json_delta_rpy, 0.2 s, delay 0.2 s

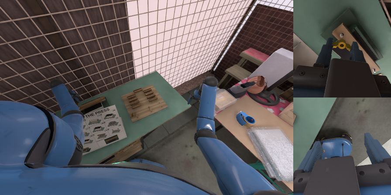R 617 -234 202, 0 0 -100, 0 -100 0, 94. L 423 691 143, 0 0 -100, 100 -10 0, 41. Base. Camera 102 18 879, 57 14 -81, 24 -97 0

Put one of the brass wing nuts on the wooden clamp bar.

{"left": {"position": {"x": -0.7, "y": 0.7, "z": -4.8}, "grip": 0.33}}
